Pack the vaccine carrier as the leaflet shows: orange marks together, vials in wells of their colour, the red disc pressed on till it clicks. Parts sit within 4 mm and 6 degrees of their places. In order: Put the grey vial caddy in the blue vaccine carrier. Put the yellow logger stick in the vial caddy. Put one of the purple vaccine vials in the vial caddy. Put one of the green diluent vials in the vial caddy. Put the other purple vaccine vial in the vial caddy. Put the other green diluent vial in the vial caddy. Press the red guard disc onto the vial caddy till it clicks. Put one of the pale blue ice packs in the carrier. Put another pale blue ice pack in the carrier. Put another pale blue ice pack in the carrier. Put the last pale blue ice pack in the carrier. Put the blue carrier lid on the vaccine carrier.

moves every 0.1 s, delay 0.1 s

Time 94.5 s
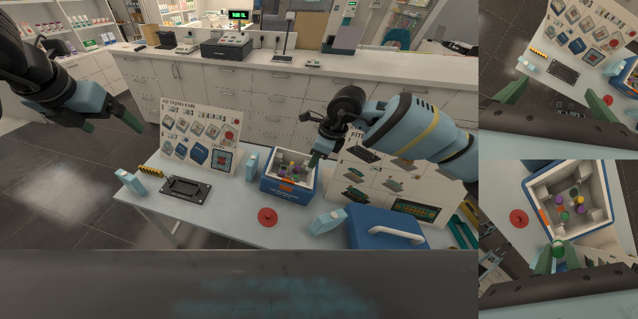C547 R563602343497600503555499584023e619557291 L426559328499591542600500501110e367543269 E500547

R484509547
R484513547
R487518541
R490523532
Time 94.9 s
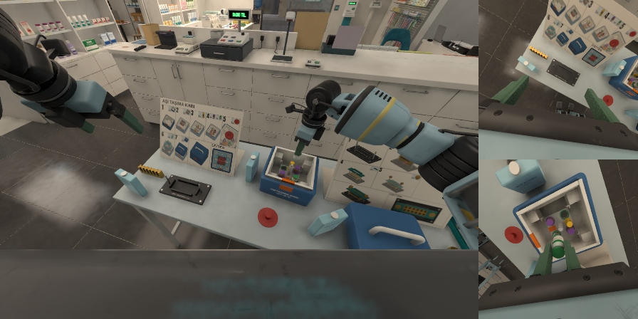C547 R556607362496600503555500584023e603558301 L426559328499591542600500501110e368543269 E500547

R494526520
R497528509
R499529503
R500529500
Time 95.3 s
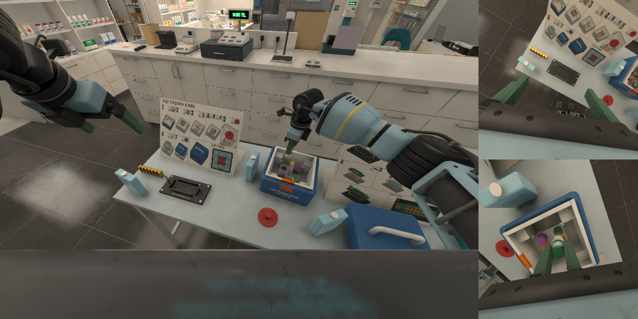C547 R553618370496600503555499584023e597563303 L426559328499591542600500501110e367543269 E500547

R500527500
R500525500
R500518500
R500512500
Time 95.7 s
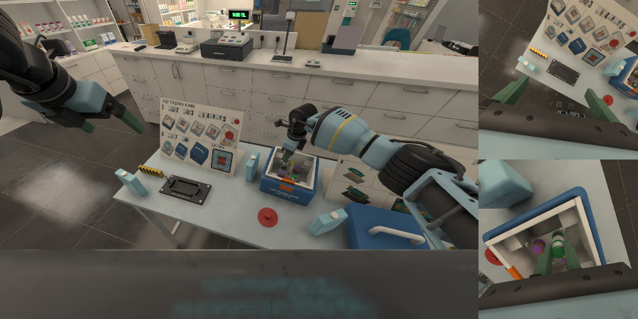C547 R553630370496600503555499583023e595568302 L426559328499591542600500501110e367543269 E500547

hold
R500502499
hold
hold
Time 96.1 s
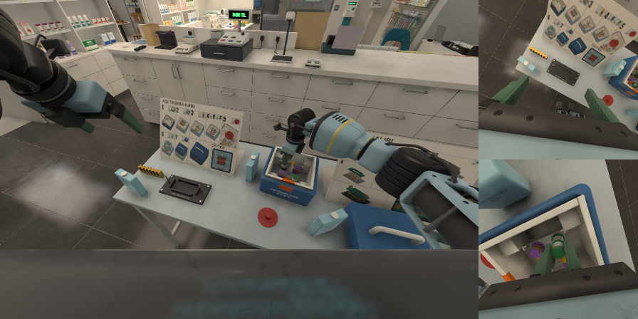C547 R553632370496600504555499583023e595569302 L426559328499591542600500501110e367543269 E500547

hold
R501501500
R501502499
R501504499
R500505499500500499500
